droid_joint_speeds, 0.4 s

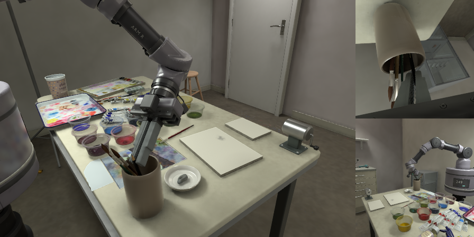R joints 55 70 68 -73 96 -57, 155 -483 154, -80 -6 -60, 0 -99 11, 6. Torso joints 196. Camera -146 -744 430, 79 43 -43, 46 -89 -4

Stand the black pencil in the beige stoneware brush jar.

[0.00, 0.01, -0.01, 0.01, 0.00, 0.00, 0.82, 0.000]
